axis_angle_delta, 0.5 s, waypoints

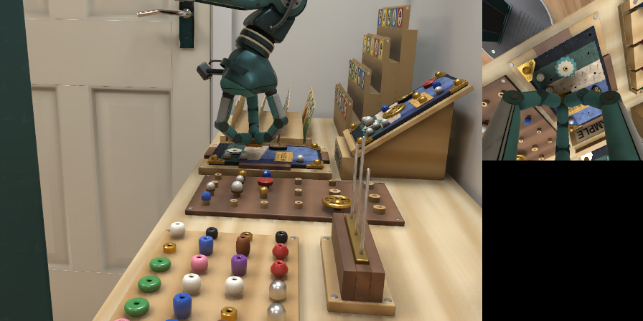R 287 -14 39, 14 6 -99, 99 2 14, 7, tips 0 -12 136, 10 6 136, -9 5 136. Base. Camera -111 -777 248, 42 86 -27, 90 -44 2

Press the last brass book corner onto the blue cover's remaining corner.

position: -0.6 5.6 -0.2; rotation: 0.05 0.23 -0.97 38.7; gripper: 0.3; thumb: 0.0 0.1 -0.1; index: -0.1 -0.1 -0.1; middle: 0.2 -0.2 -0.1
base: 0.0 0.0 0.0
